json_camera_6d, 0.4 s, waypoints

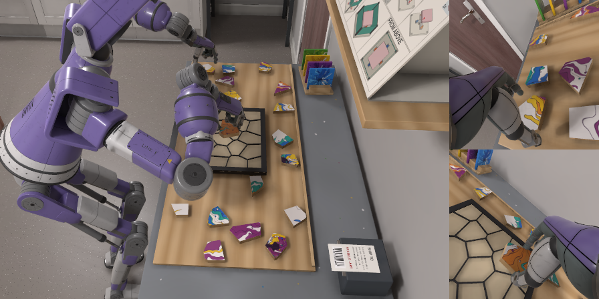R 13 -73 1320, 0 72 69, 100 -6 7, 30, tips 16 16 124, 15 77 125, 6 44 63, -10 43 55. L -77 -348 1726, -1 72 69, -84 37 -39, 54, tips 15 0 124, 15 -94 126, 6 -44 74, -10 -40 66. Base. Camera 986, 0 -72 -69
{"right": {"position": [0.013, -0.073, 1.320], "rotation": [-0.094, -0.688, 0.719, 0.996, -0.064, 0.069], "gripper": 0.030, "thumb": [0.016, 0.016, 0.124], "index": [0.015, 0.077, 0.125], "middle": [0.006, 0.044, 0.063], "ring": [-0.010, 0.043, 0.055]}, "left": {"position": [-0.077, -0.348, 1.726], "rotation": [0.538, 0.585, -0.607, -0.843, 0.368, -0.393], "gripper": 0.054, "thumb": [0.015, 0.000, 0.124], "index": [0.015, -0.094, 0.126], "middle": [0.006, -0.044, 0.074], "ring": [-0.010, -0.040, 0.066]}, "base": [0.000, 0.000, 0.000]}

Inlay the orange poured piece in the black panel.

{"right": {"position": [-0.025, -0.102, 1.381], "rotation": [0.264, -0.669, 0.695, 0.965, 0.191, -0.182], "gripper": 0.015, "thumb": [0.017, 0.028, 0.123], "index": [0.016, 0.065, 0.124], "middle": [0.006, 0.045, 0.063], "ring": [-0.010, 0.042, 0.056]}, "left": {"position": [-0.077, -0.348, 1.726], "rotation": [0.538, 0.584, -0.608, -0.843, 0.368, -0.392], "gripper": 0.054, "thumb": [0.014, 0.000, 0.125], "index": [0.015, -0.093, 0.126], "middle": [0.006, -0.044, 0.074], "ring": [-0.010, -0.041, 0.066]}, "base": [0.000, -0.001, 0.000]}
